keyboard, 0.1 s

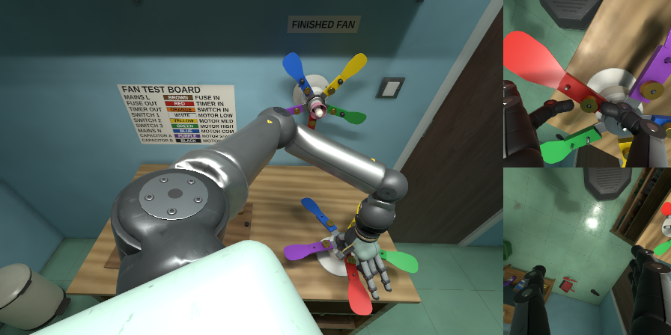R 538 334 -121, 0 100 0, -44 0 90, 126, tips 0 -75 145, 23 74 147, 0 74 147, -23 74 147. L 304 669 303, 3 100 -6, -45 7 89, 35, tips 0 27 129, 23 -102 130, 0 -26 130, -23 -103 129. Base. Head 64 42. Camera 787, 0 67 74, 100 0 0

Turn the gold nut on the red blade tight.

L> q12 x1
